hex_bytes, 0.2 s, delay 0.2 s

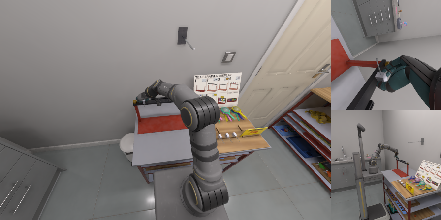R -148 502 554, -9 84 54, -99 -1 -14, 24, tips 13 21 104, 18 57 105, 3 57 106. Base. Head -8 47. Camera 1554, 0 73 68, 100 0 0

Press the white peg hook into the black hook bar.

7A27F7779800800800B2C800800800800800800800800800800800800800800
